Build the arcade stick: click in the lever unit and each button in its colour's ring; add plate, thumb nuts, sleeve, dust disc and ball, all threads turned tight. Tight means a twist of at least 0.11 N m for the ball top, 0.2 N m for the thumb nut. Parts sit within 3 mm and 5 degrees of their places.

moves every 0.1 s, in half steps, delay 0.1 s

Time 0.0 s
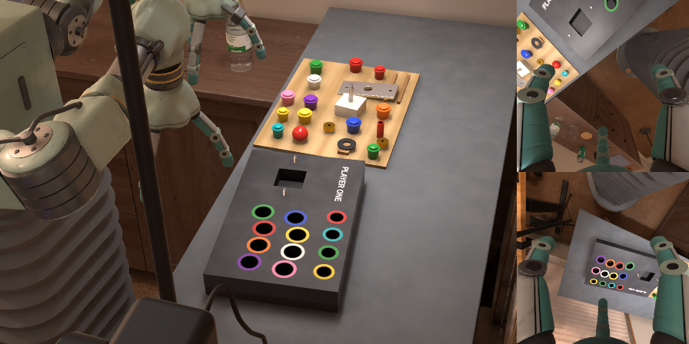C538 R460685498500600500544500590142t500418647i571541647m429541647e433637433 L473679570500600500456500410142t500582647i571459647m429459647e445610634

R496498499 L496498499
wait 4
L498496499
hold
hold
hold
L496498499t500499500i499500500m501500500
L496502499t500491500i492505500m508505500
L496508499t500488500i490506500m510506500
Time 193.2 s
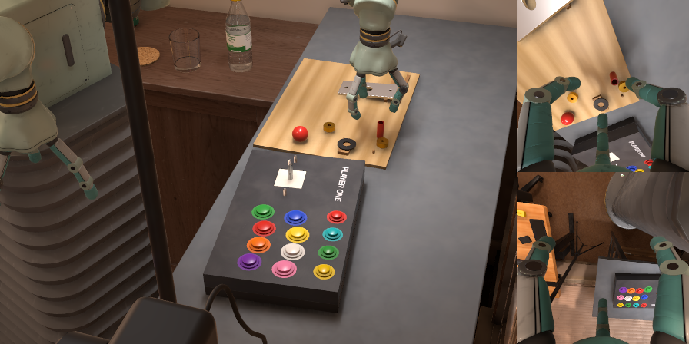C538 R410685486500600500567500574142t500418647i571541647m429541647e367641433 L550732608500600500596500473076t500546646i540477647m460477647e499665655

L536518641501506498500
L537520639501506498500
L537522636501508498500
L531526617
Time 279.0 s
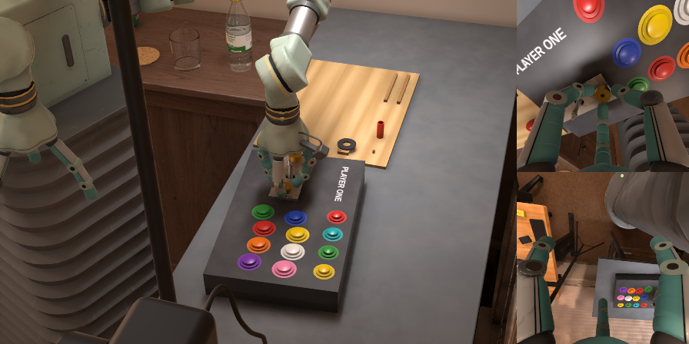C538 R410685486500600500567500574142t500418647i571541647m429541647e367641433 L502732541500600500486500401029t500522647i520489647m481489647e516653608

L497496500500348497500
L498498503500348500500
L496498502500348500500
L499498502500346500500
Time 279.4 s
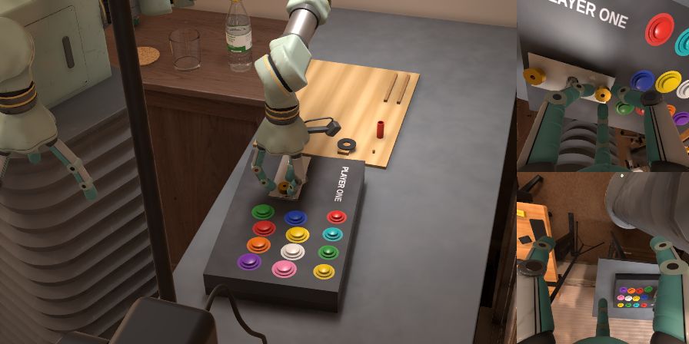C538 R410685486500600500567500574142t500418647i571541647m429541647e367641433 L502732541500600500564500423029t500522647i520489647m480489647e516657609

L499498502501346498500
L499498502501346498500e500524500
L497498500501346498500
L497498500500346500500
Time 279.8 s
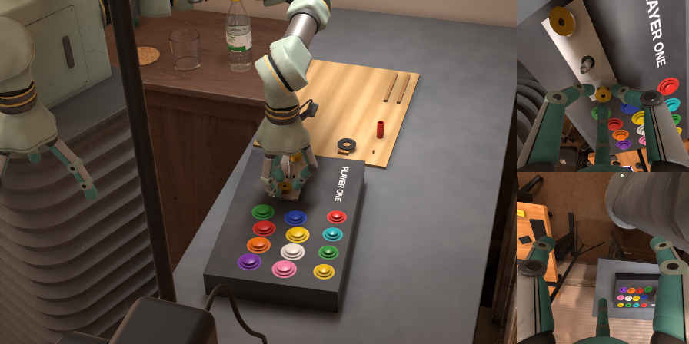C538 R410685486500600500567500574142t500418647i571541647m429541647e367641433 L502732541500600500600500496029t500522647i520489647m480489647e516662610

L497498500500346500500
L499496502500346500500
L499496502501348498500
L499498502501348498500
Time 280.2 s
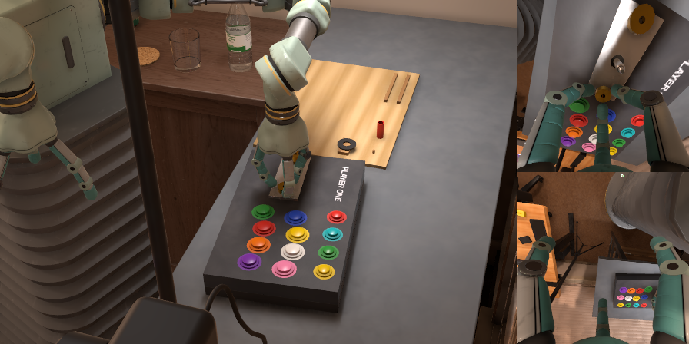C538 R410685486500600500567500574142t500418647i571541647m429541647e367641433 L502732541500600500570500572029t500522647i520489647m480489647e516667610

L497498500501356498500
L497498500500392500500
hold
hold
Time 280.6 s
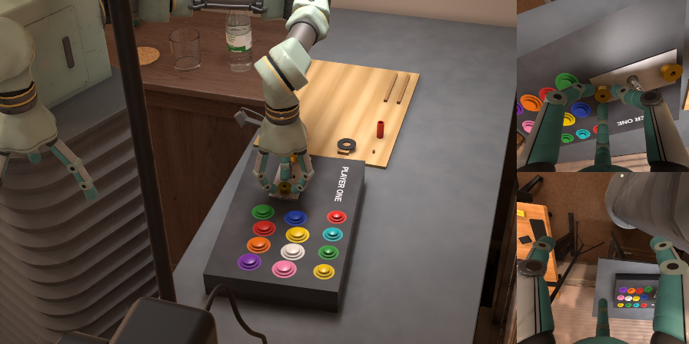C538 R410685486500600500567500574142t500418647i571541647m429541647e367641433 L502732541500600500506500600029t500522647i520489647m480489647e515672611

hold
hold
hold
L497504500t500495500i495502500m505503500
L497508500500508500500
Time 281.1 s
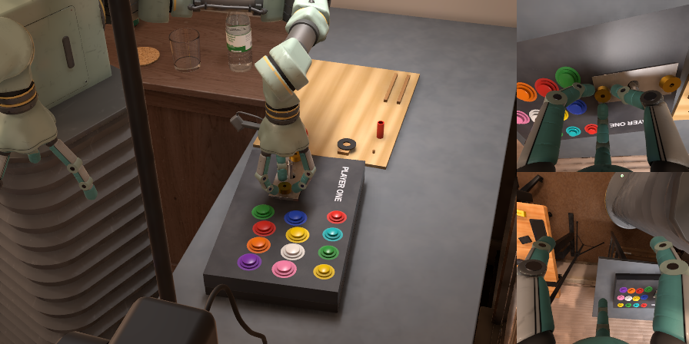C538 R410685486500600500567500574142t500418647i571541647m429541647e367641433 L502732541500600500488500599029t500522647i520489647m480489647e515673611

L497508500500546500500t500495500i495503500m505503500
L499504502500592500500t500499499i499501499m502501499
L499500502498630499500t500494497i493504496m509505495
L499500502498646499500t500488494i486508492m516509491e504462495
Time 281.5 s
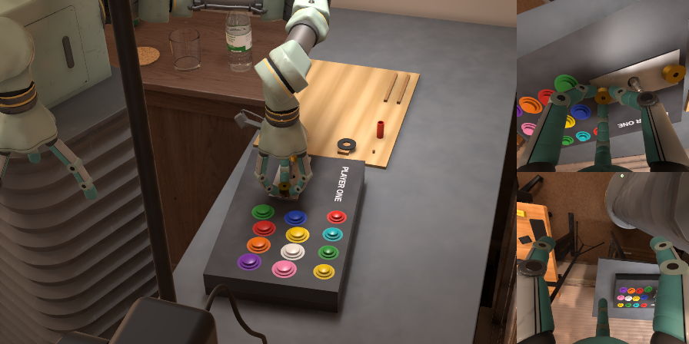C538 R410685486500600500567500574142t500418647i571541647m429541647e367641433 L502733541500600500507500600022t500519647i516491647m483491648e515672611

L497498500500652500500t500484493i481511489m521511488
L497496500500652500500t500485493i482510490
L497496500500654500500
L497496500499654502500
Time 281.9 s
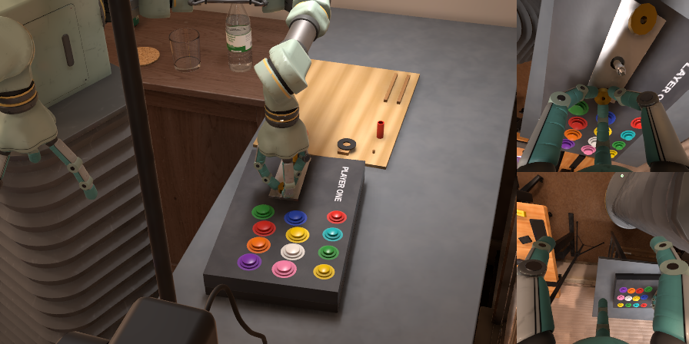C538 R410685486500600500567500574142t500418647i571541647m429541647e367641433 L502733542500600500583500556019t500517646i515492646m484491646e516667610

L497496500499654502500
L496496499500654500500
L496496499500652500500
L496496499500654500500
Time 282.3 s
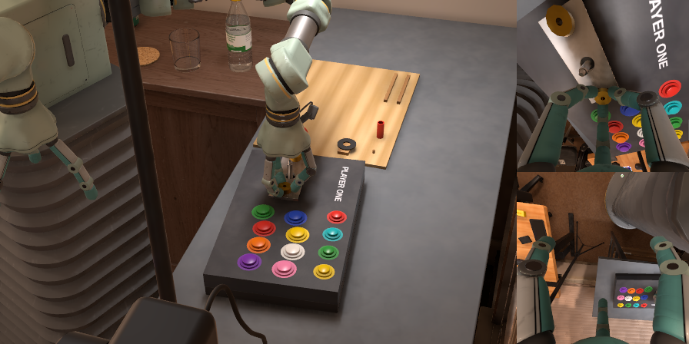C538 R410685486500600500567500574142t500418647i571541647m429541647e367641433 L502733542500600500597500476019t500517646i515492646m484491646e516662610

Re498502499 L496496499500654500500e500466487
L494496501500654500500
L494496501500654500500
L494496501500654500500
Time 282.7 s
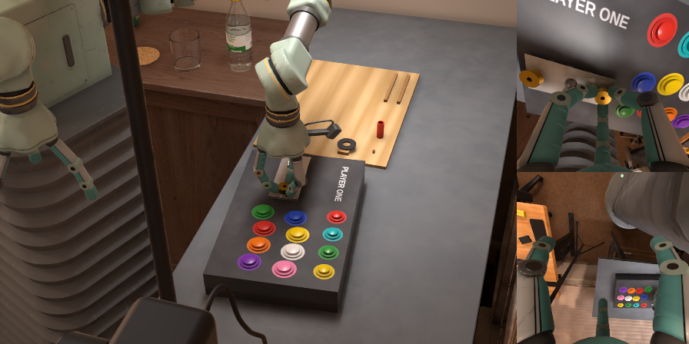C538 R410685486500600500567500574142t500418647i571541647m429541647e367641433 L502733541500600500547500412019t500517646i515492646m485491646e516657608

L496496502500654500500
L496496502500652500500i481508490m518512489
L496496502500652500500
L496496502502652501500
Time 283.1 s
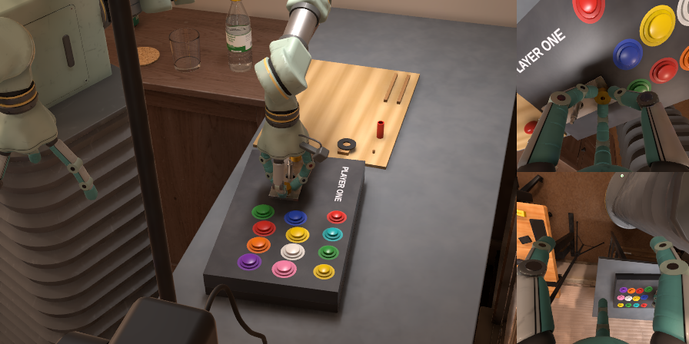C538 R410685486500600500567500574142t500418647i571541647m429541647e367641433 L502733541501600500466500406019t500517646i515492646m485491646e516653607

L496496502502654501500e498470483
L496496502502654501500
L496496502500654500500
L498496503499654502500
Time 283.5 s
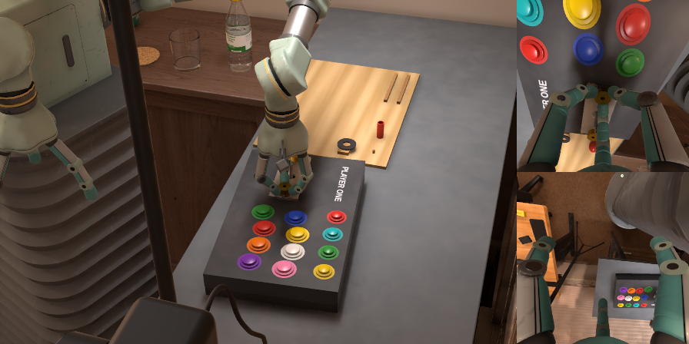C538 R410685486500600500567500574142t500418647i571541647m429541647e367641433 L502733541500600500407500462019t500517646i515491646m484491647e515648605

L498496503499654502500
L498496503500654500500
L498496503500654500500
L499496502500646500500e495472481
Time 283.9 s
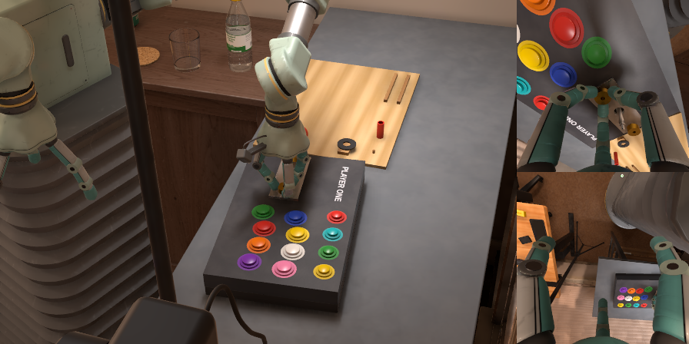C538 R410685486500600500567500574142t500418647i571541647m429541647e367641433 L502733541500600500410500544019t500517646i515491646m484491647e515645604

L499496502500606500500
L499496502500560500500
L499496502500524500500
hold
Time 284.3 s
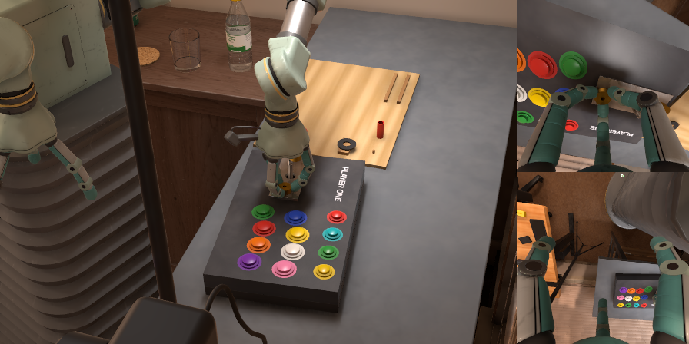C538 R409685486500600500567500574142t500418647i571541647m429541647e367641433 L502733541500600500447500585019t500517646i514491646m484491647e514641602

hold
Li483509490m520511488
hold
L499492502t500493497i491505496m511506495
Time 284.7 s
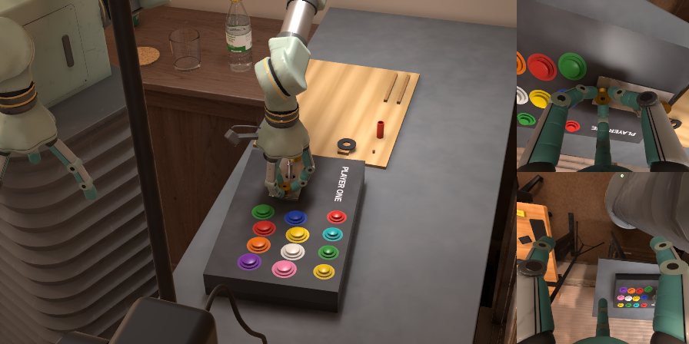C538 R410685486500600500567500574142t500418647i571541647m429541647e367641433 L502733541500600500449500586019t500517646i514491646m484491647e514641602

L499488502t500501500i499500500m500501500
L499486502500474500500t500502500i501499500m499500500
L499488502500430500500t500502500i502499500m498499500
L497490500500386500500t500502499i502499499m498499499
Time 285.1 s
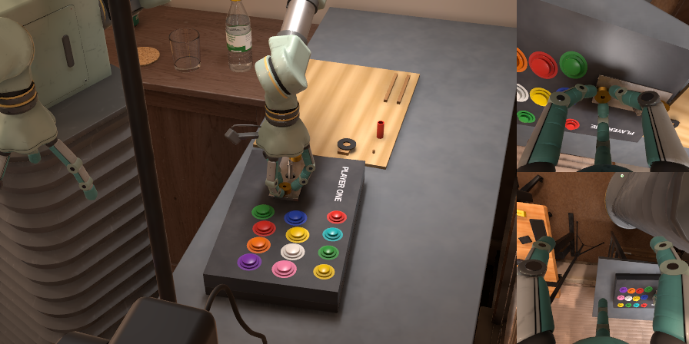C538 R410685486500600500567500574142t500418647i571541647m429541647e367641433 L502732541500600500444500583023t500519647i517490647m483491647e514640603

L496496502500360500500
L499498502501350498500t500501500
L499498502501348498500i501499500m499499500
L499498502501348498500t500501500
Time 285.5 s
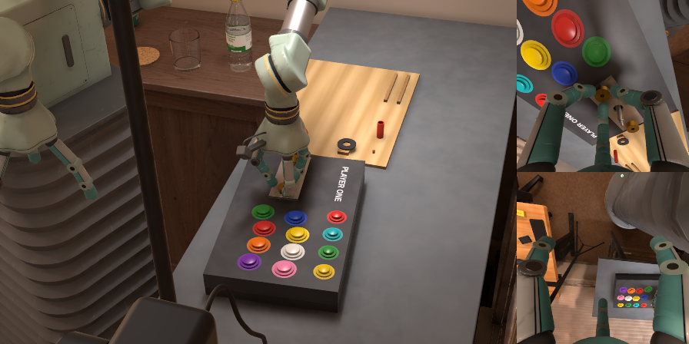C538 R410685486500600500567500574142t500418647i571541647m429541647e367641433 L502732541500600500403500524026t500521646i518490646m481490646e515643604

L497498500500348500500t500501500
L496498502500346500500i501500500
L496498502500346500500e502522504
L499498502501346498500
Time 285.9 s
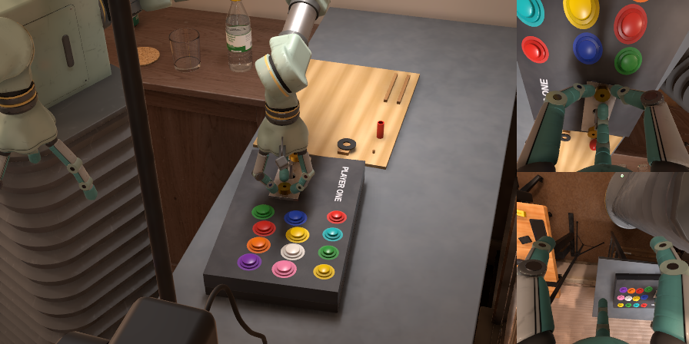C538 R410685486500600500567500574142t500418647i571541647m429541647e367641433 L502732541500600500417500445028t500522646i519489646m481489646e515648606

L499498502501346498500
L499496502501346498500
L497496500501346498500
L497498500501348498500
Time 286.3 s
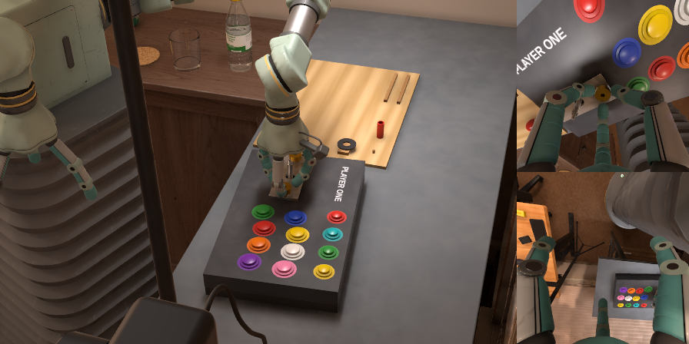C538 R410685486500600500567500574142t500418647i571541647m429541647e367641433 L502732541500600500486500401028t500522646i519489646m481489646e516651607

L497498500501348498500
L499498502500348497500
L499498502498346499500
L499498502498346499500
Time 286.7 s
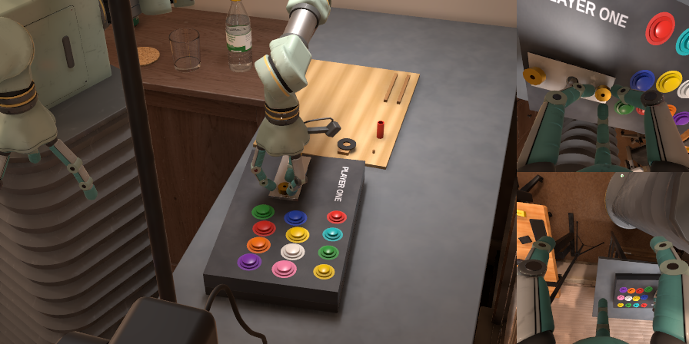C538 R410685486500600500567500574142t500418647i571541647m429541647e367641433 L502732541500600500564500423028t500522646i519489646m481489646e516656608

L497498500500346500500
L497498500500346500500e500524500
L497498500500346500500
L499496502500346500500
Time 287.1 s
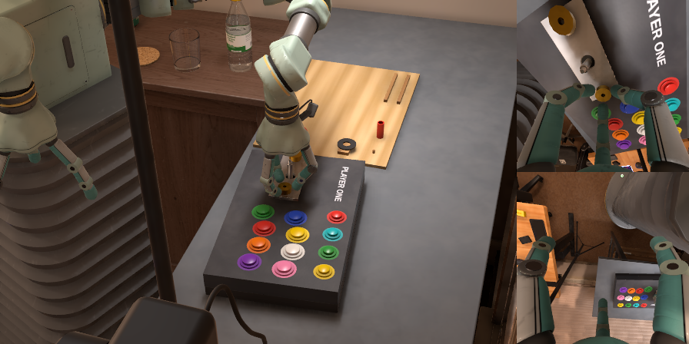C538 R410685486500600500567500574142t500418647i571541647m429541647e367641433 L502732541500600500600500496028t500522646i519489646m481489646e516661610

L499498502500348500500
L498498503500348500500
L499498502501348498500
L497496500501346498500
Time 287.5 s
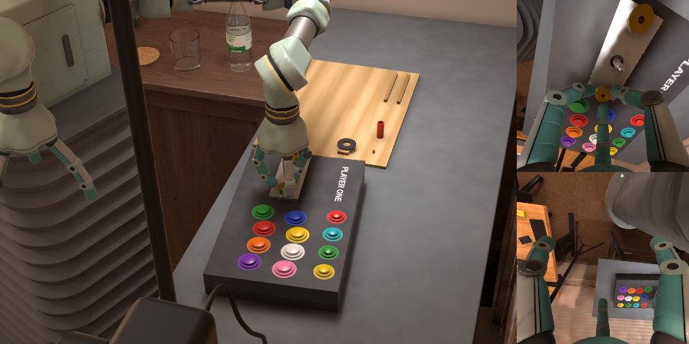C538 R410685486500600500567500574142t500418647i571541647m429541647e367641433 L502732541500600500570500571028t500522646i519489646m481489646e516665610

L497496500500346500500
L497498500500372500500
L497498500500416500500
hold
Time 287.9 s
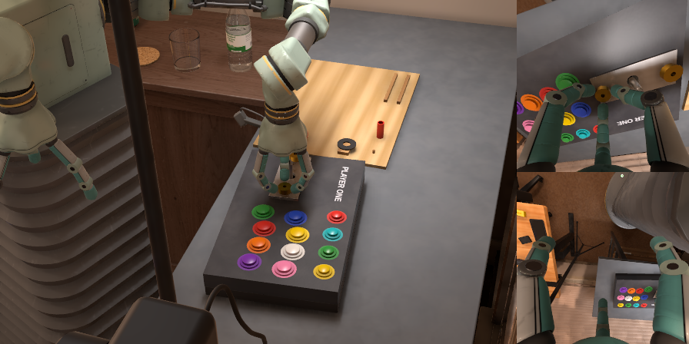C538 R410685486500600500567500574142t500418647i571541647m429541647e367641433 L502732541500600500499500600028t500522646i519489646m481489646e515671611

hold
hold
hold
L499504502t500497500i497501500m504502500
L499508502500508500500
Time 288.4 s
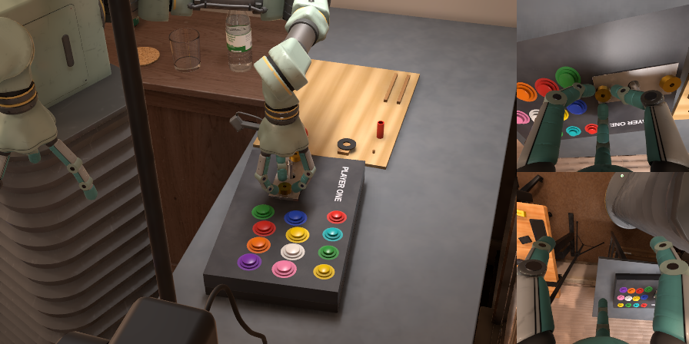C538 R410685486500600500567500574142t500418647i571541647m429541647e367641433 L502732541500600500488500599028t500522646i519489646m481489646e515672611

L499510502500544500500t500496500i497502500m504502500
L496504502500586500500t500496501i497502501m500499500e504476495
L496500502500622500500t500501500i499500500m502501499
L497498500500638500500t500492496i489507494m513507493
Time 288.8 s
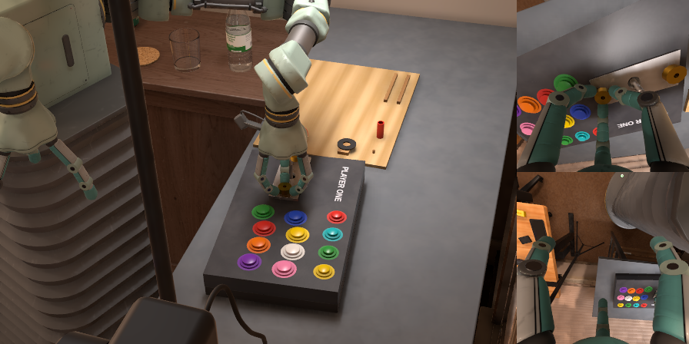C538 R410685486500600500567500574142t500418647i571541647m429541647e367641433 L502733541500600500514500599023t500518647i517490647m483490647e515672610

L500498500499644502500t500485492i481511488m522512488
L497498500499644502500t500484492i482511488m522511487
L497496500499644502500i482510489m521511488
L497496500500644500500
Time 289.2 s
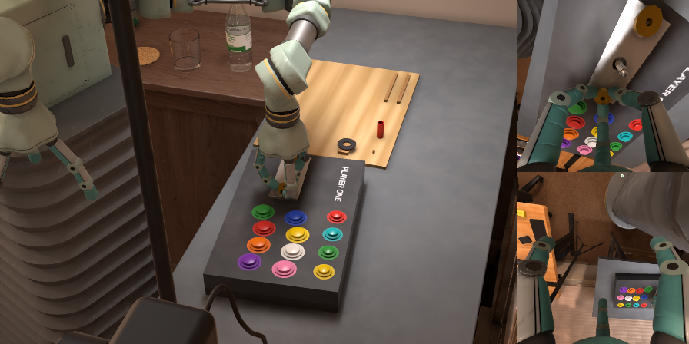C538 R410685486500600500567500574142t500418647i571541647m429541647e367641433 L502733541500600500579500561019t500518646i515492645m485491646e516666610

L497496500500646500500i482509490m520511489
L497496500500646500500i482508490
L497496500500646500500e503468490
L497496500500644500500t500483491i479510488m522512486
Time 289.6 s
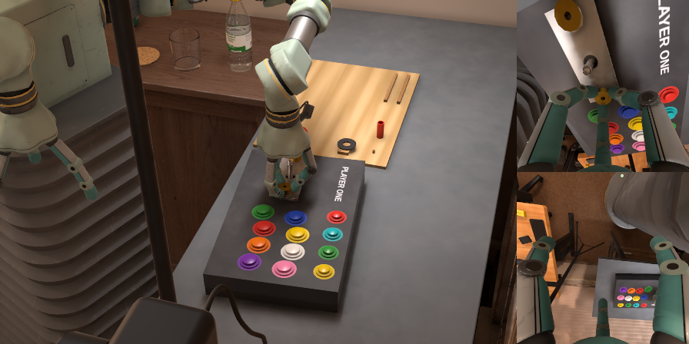C538 R410685486500600500567500574142t500418647i571541647m429541647e367641433 L502733541500600500599500486019t500518646i515492645m485492646e516662609

L497496500500644500500t500481489i477512485m525514483
L496496499499644502500t500482490i479511487m524513485
L494496501499646502500t500485492i481509489m521512487
L494494501500646500500
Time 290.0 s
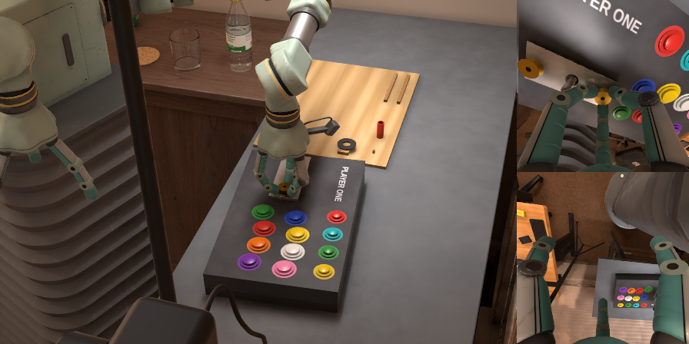C538 R410685486500600500567500574142t500418647i571541647m429541647e367641433 L502733541500600500560500420018t500517645i515492645m485491646e516657608

L496494502500646500500t500482491i478510487m523514485
L496494502500644500500t500480489i476512484m526515482e498468486
L496494502500644500500t500479488i475512483m527515481
L496496502499644502500
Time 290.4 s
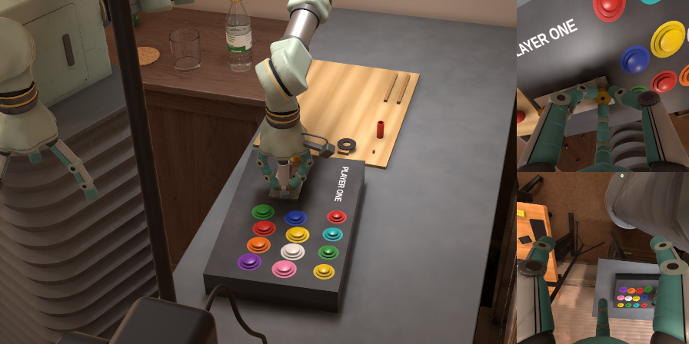C538 R410685486500600500567500574142t500418647i571541647m429541647e367641433 L502734541500600500485500401018t500517645i515492645m485492646e516653607

L496494502499646502500
L496494502499646502500
L496494502500646500500
L496494502500644500500
